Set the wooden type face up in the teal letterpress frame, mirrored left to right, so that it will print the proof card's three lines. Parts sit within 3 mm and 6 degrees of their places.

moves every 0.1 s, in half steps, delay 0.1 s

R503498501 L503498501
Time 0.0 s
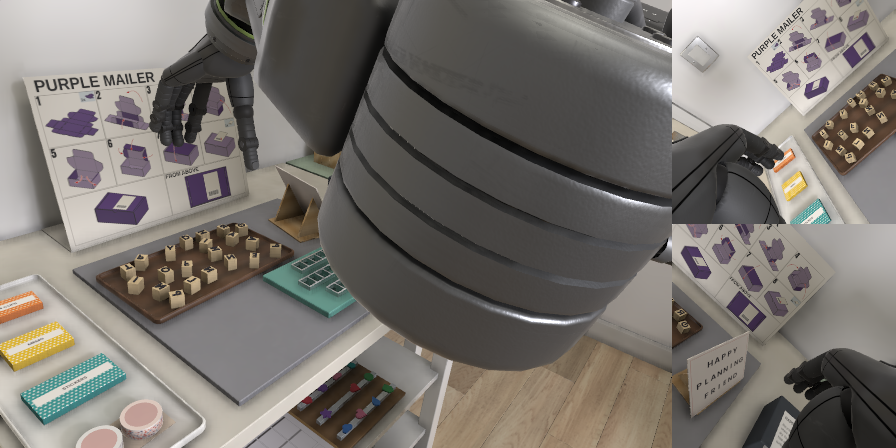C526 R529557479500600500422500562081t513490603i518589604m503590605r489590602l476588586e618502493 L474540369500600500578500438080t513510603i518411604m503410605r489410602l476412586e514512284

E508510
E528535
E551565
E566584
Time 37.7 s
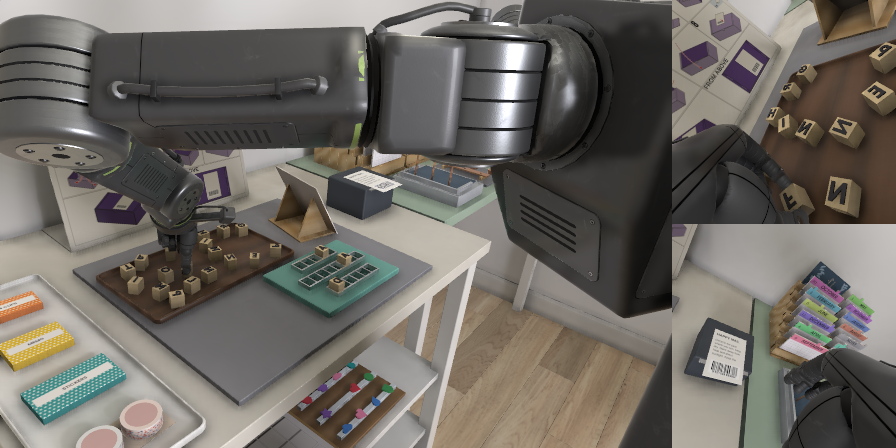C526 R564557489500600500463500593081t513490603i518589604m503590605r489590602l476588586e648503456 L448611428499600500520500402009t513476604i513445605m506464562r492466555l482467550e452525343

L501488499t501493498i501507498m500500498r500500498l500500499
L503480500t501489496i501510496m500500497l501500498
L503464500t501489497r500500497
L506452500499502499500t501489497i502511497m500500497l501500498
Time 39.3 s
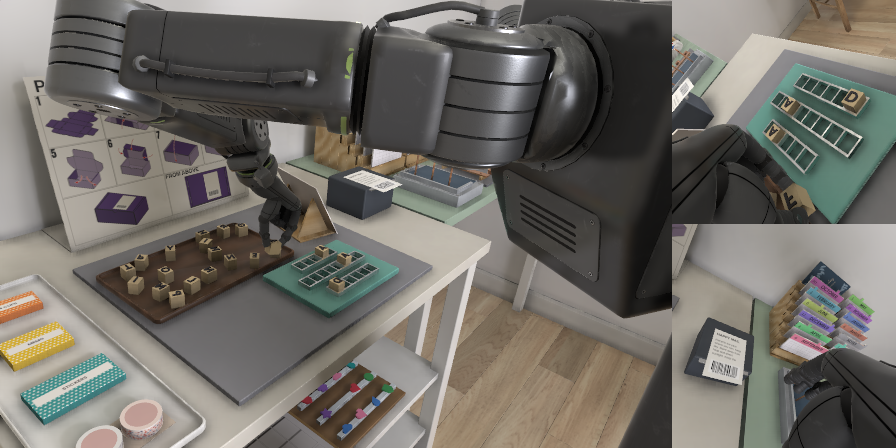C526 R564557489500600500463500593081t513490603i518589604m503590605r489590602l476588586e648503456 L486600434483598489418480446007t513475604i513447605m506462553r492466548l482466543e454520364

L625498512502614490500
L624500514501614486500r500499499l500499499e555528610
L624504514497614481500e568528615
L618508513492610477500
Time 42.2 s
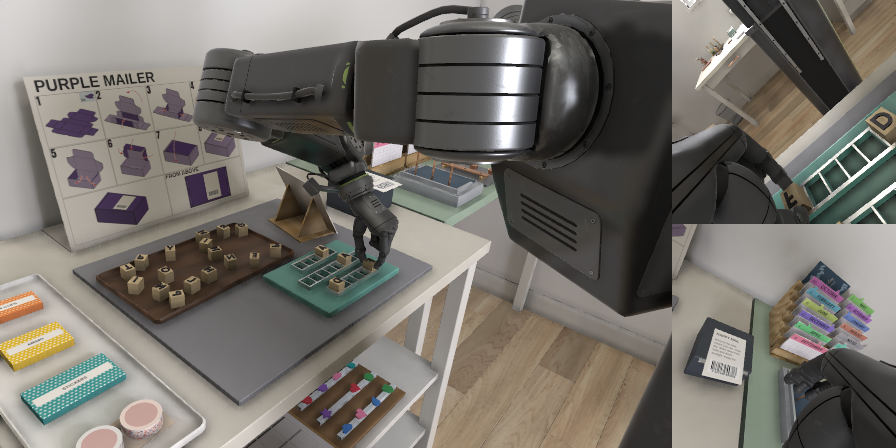C526 R564557489500600500463500593081t513490603i518589604m503590605r489590602l476588586e648502456 L526609439502600501421501561007t514475604i513447605m506462553r491464547l482465542e475534398

hold
Lt502492498i501508497
Lt500497499i500503499
L500498497t500501500i500499500
Lt500502500i500499500
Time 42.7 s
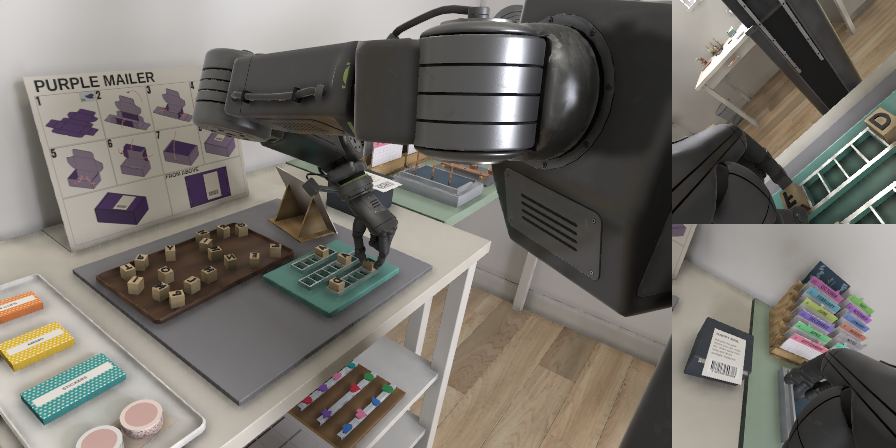C526 R565557489500600500463500593081t513490603i518589604m503590605r489590602l476588586e648502456 L525609439502600501421501561007t513475604i513446605m506462553r491464547l482465542e475534398

L500496497t500502500i500499500
L501492499t500502500i500498500
L501480499
L497466497501498501500i500498500m500501502r500500501l500500501
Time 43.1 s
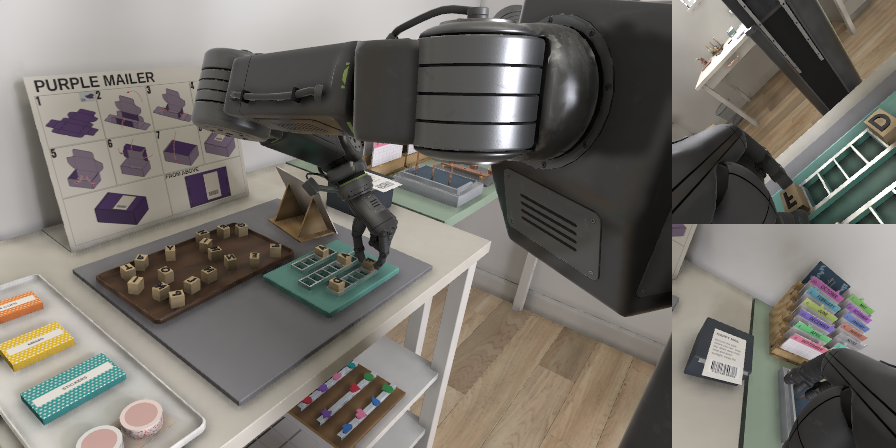C526 R564557489500600500463500593081t513490603i518589604m503590605r489590602l476588586e648502456 L525609439502600501421501561011t513477604i513444605m506462553r491464547l482465542e474534398

L478462491504484507500t500501500m500500505r501503503l501502504
L451466482507466513500t500501501m500500505r500501504l500501503e452460454
L408474471509438519500m500500505r500501503l501502504e427454415
L373482462509414522500t500501500m499500504r500499504l500500503e417452386
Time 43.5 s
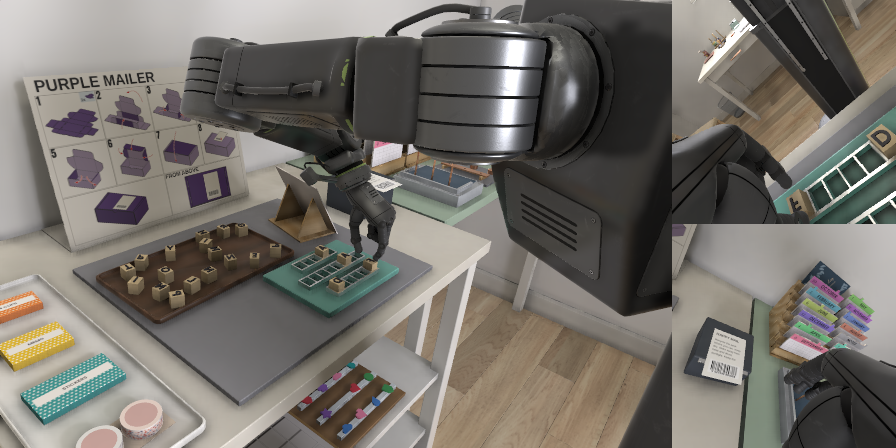C526 R565557489500600500463500593081t513490603i518589604m503590605r489590602l476588586e648502456 L522604438499600503417498556013t513478604i513442605m506463557r492466550l482466545e471530395

L350488456506398521500t500501500m499501504r500501504e418458364
L339494452503392519500r500501504l500500501e432470361
L336496452499388514500l500500501e446476362
L335498454498388510500r500500501
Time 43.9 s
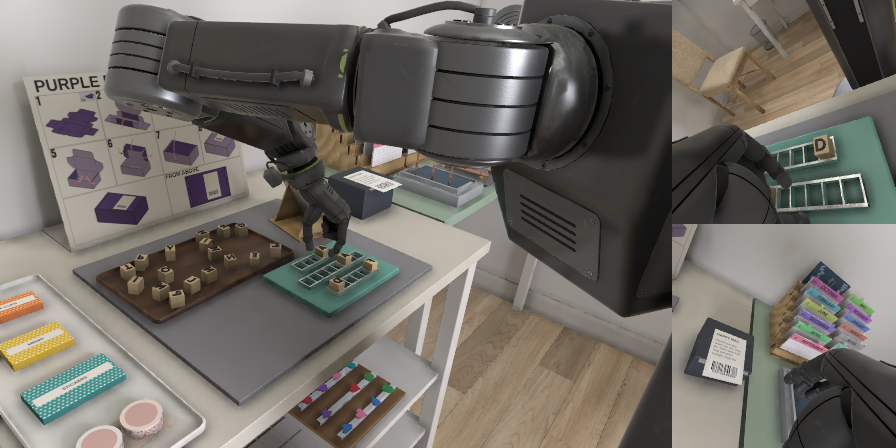C526 R564557489500600500463500593081t513490603i518589604m503590605r489590602l476588586e648502456 L503602433487599503402486516013t513479604i513442605m505464561r492466554l482466548e458523375

L335498454498388504500l500500501
L332498454500388500500
L331498452503388494500
L329500451507388493500e497500399
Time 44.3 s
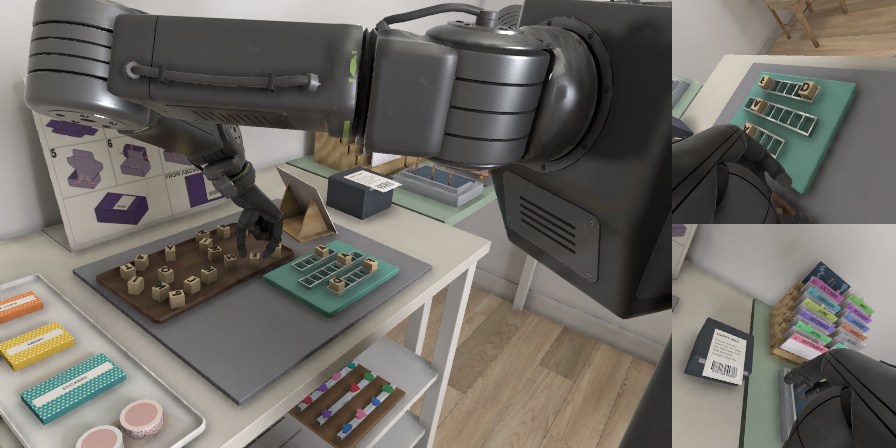C526 R564557489500600500463500593081t513490603i518589604m503590605r489590602l476588586e648503456 L477601426483598493412482456014t512479604i513442605m505464562r492466555l482466549e452521353

L329504451513388491500e504500410
L335508451520392489500e504502425
L360514458522410491500
L395516466521430494500
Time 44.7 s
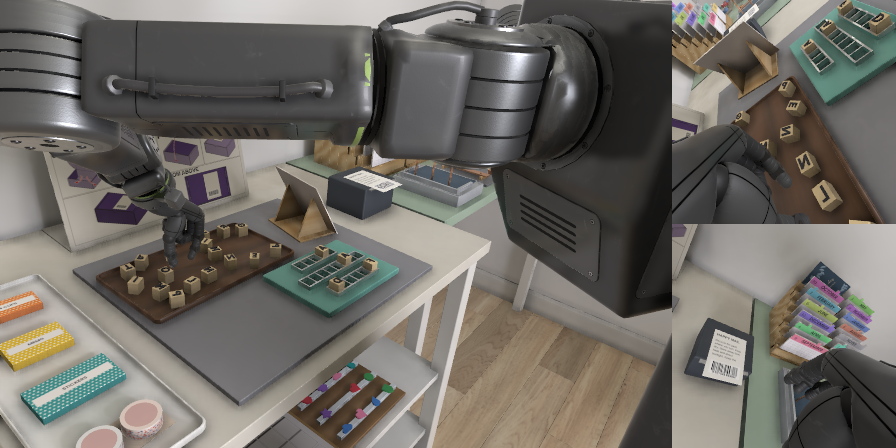C526 R564557489500600500463500593081t513490603i518589604m503590605r489590602l476588586e648502456 L450602418494599489454488412014t512479604i513442605m505464562r492466555l482466549e452521338

L437514479514458498500
L471508489508478500500
hold
hold
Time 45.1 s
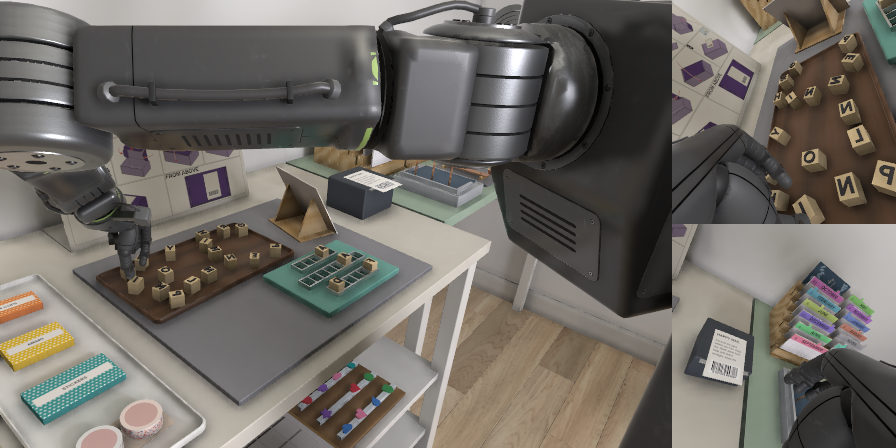C526 R564557489500600500463500593081t513490603i518589604m503590605r489590602l476588586e648502456 L433604413501600499489499401014t512479604i513442605m505464562r492466555l481466549e453522332

hold
hold
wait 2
L504496502
hold
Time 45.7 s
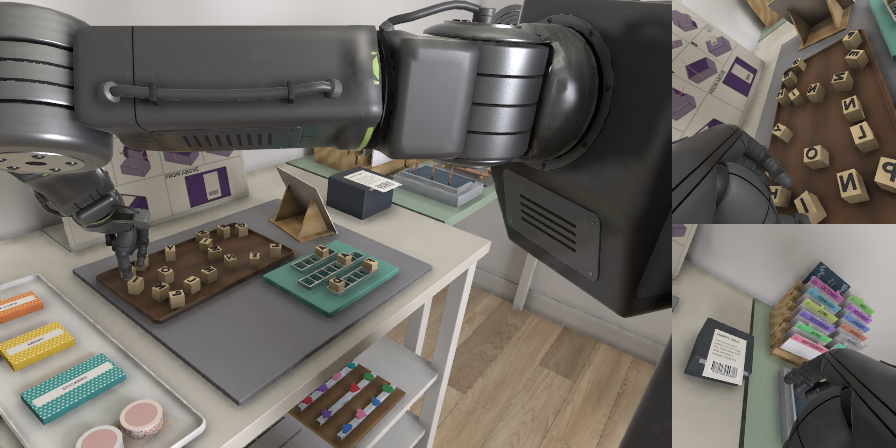C526 R564557489500600500463500593081t513490603i518589604m503590605r489590602l476588586e648502456 L433605413500600500491500400014t512479604i513442605m505464562r492466555l482466549e453522332

hold
hold
L503514497501502501500
L503528497
L503536497
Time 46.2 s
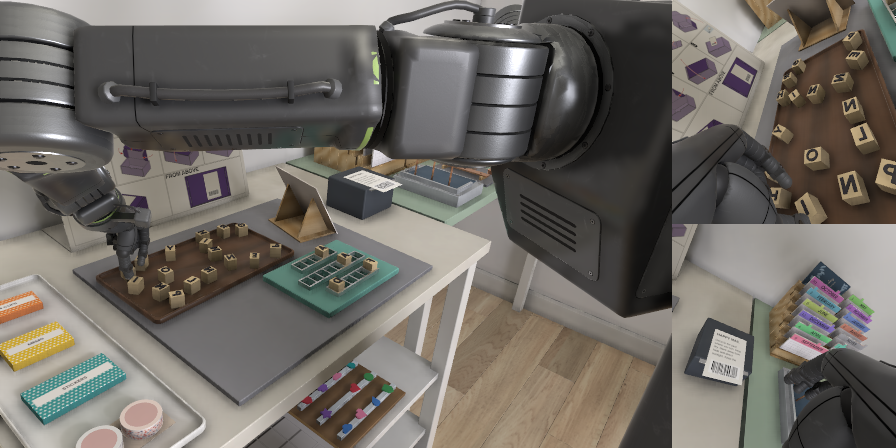C526 R564557489500600500463500593081t513490603i518589604m503590605r489590602l476588586e648502456 L433605414500600500491500400014t512479604i513442605m505464562r492466555l482466549e453522332

L501530499
L501518499
L501508499
hold
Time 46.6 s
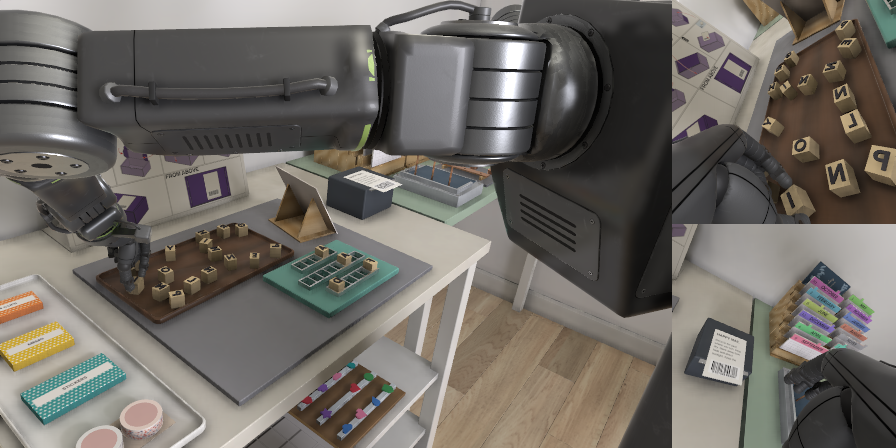C526 R564557489500600500463500593081t513490603i518589604m503590605r489590602l476588586e648502456 L433610413500600500490500401014t512479604i513442605m505464562r492466555l482466549e452524335

hold
hold
Lt500497500i499502500l501501501
Lt500495500i499505500
Lt500495500i500505500
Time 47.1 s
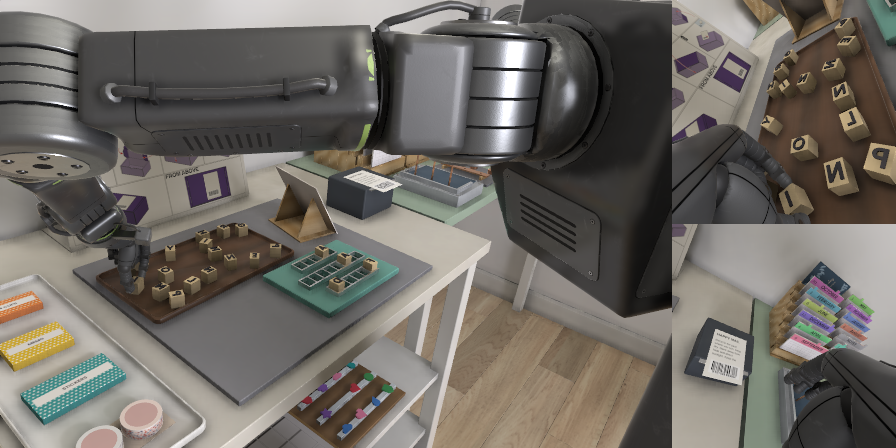C526 R564557489500600500463500593081t513490603i518589604m503590605r489590602l476588586e648502456 L433611413500600500490500401012t513478604i513443605m505464562r492466555l482467550e452524335

Lt500495500i500506500
Lt500499500i500502500
L501494499t501495498i501507498m500500499r500500499l500500499
L501488499t501490497i502511496m500500498r500500498l500500498
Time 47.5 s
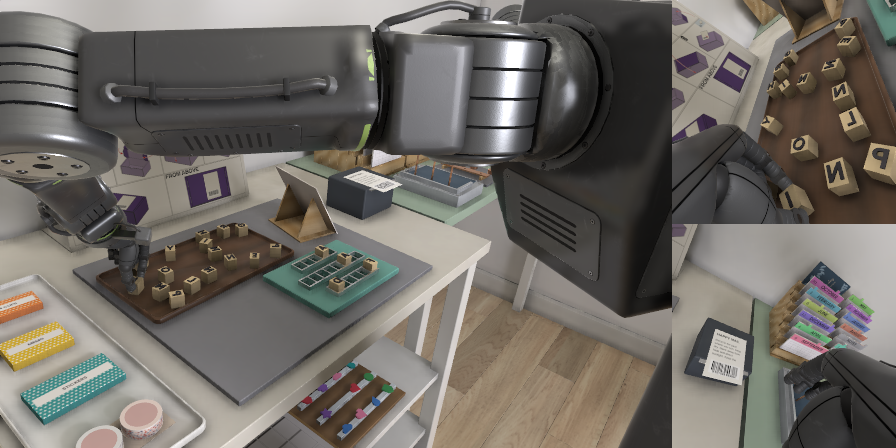C526 R564557489500600500463500593081t513490603i518589604m503590605r489590602l476588586e648502456 L433611413500600500490500401008t512476605i512445606m505464562r492466555l482467550e452524335

L503478500t501488496i502512496m501500497r500500497
L503462500l501500498
L507450499499498501500t501487497m500500497r500500498l501499498
L525450504494492500500r500500498
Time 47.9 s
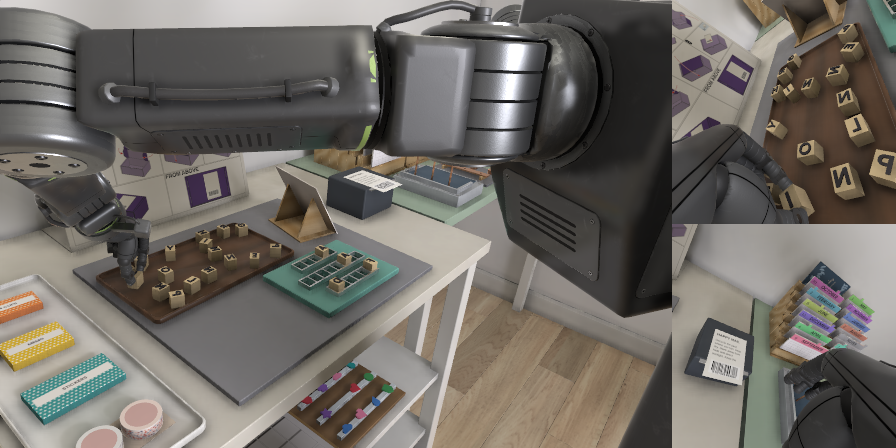C526 R564557489500600500463500593081t513490603i518589604m503590605r489590602l476588586e648502456 L433607413500600500490500401007t513475604i513447605m506464559r492467553l482467548e453523333

L551458511489482500500m500500497r500500498l500500498
L584470520486470499500
L612478527484458501500t501488496m500500497r500500498l500500498
L635486534487448501500
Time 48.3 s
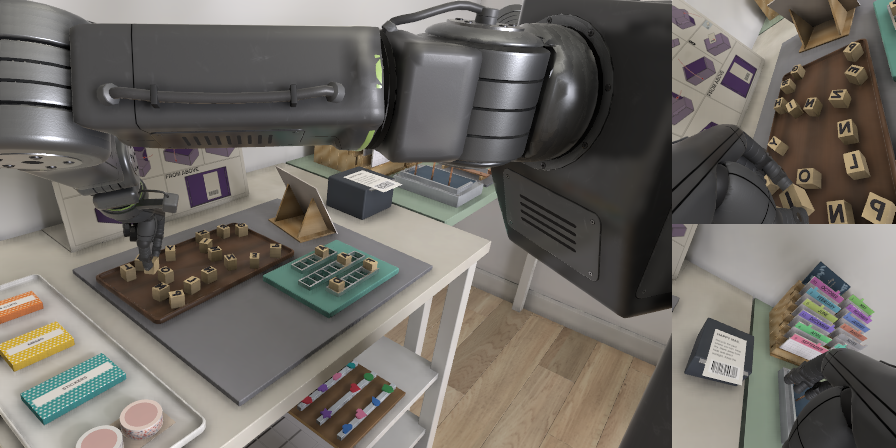C526 R564557489500600500463500593081t513490603i518589604m503590605r489590602l476588586e648502456 L439601415500600495497495400006t513475605i513447605m506464556r492467551l482467546e453521330

L646488540492442500500
L650492541497438500500m500499498r500499498l500499499
L653494542500436500500
L654496540504436502500
